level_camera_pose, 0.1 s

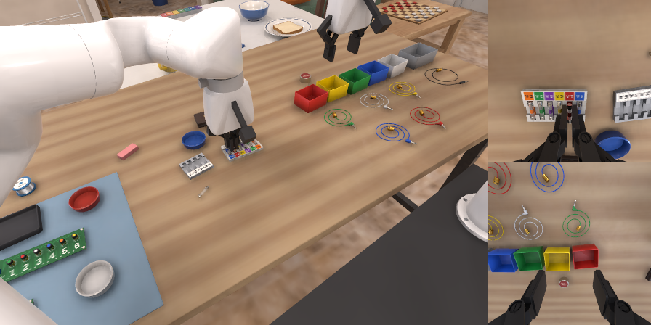R 219 310 678, 0 100 0, -89 0 -46, 66. L -53 441 509, 0 100 0, -90 0 -44, 5. Camera 476, -4 71 70, 100 5 0
R555578419500600500411500454066 L487610377500600500410500456005

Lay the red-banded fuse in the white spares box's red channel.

L487610377500600500410500456000
